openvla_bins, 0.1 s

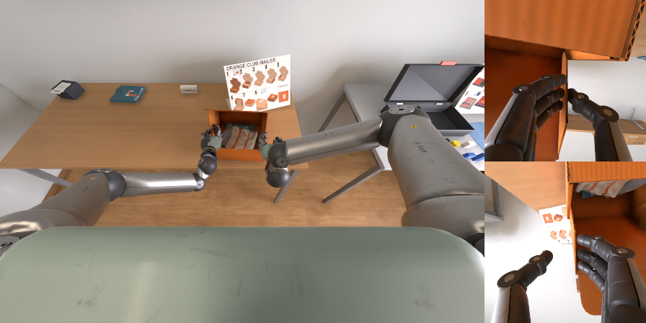R 126 -97 706, 5 -61 79, -100 -3 4, 36, tips 0 -28 145, 23 26 147, 0 26 146, -23 26 147. L -147 -157 810, -3 -74 67, -100 8 4, 0, tips 0 8 144, 23 -7 145, 0 -8 146, -23 -8 146. Base. Head 0 60. Camera 1621, 0 -49 -87

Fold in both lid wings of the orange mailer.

129 128 127 128 130 127 74 128 127 128 128 128 128 128 128 128 128 128 128 128 128 128 128 128 128 0 128 128 128 128 128 128 128 128 128 128 128 128 128 128 128 128 128
